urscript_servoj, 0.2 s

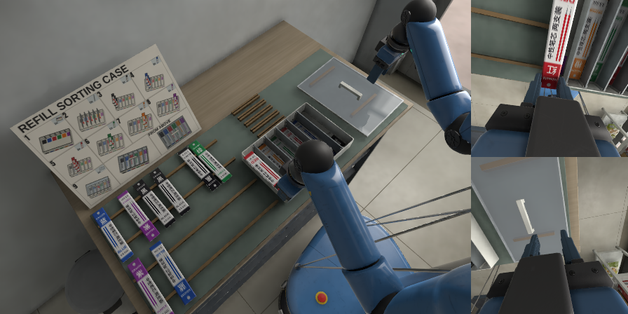R joints 34 -2 117 3 -110 -24, 376 -402 108, 10 -2 -99, -15 -99 0, 44. L joints -26 -11 121 -3 -102 17, 365 91 82, 15 -1 -99, -14 -99 -1, 33. Torso joints 709. Base. Camera 246 394 830, 35 -34 -87, -76 -65 -5
servoj([0.5885, -0.0312, 2.0409, 0.0450, -1.9176, -0.4170]) # right
rq_move(136) # right
servoj([-0.4550, -0.1883, 2.1067, -0.0601, -1.7778, 0.2966]) # left
rq_move(166) # left
set_torso([0.709])
set_base([0.000, 0.000, 0.0000])

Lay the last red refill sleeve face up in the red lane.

servoj([0.5896, -0.0314, 2.0411, 0.0461, -1.9176, -0.4176]) # right
servoj([-0.6372, -0.1131, 2.0327, -0.0747, -1.7913, 0.4711]) # left
rq_move(192) # left
set_base([0.000, 0.000, 0.0003])
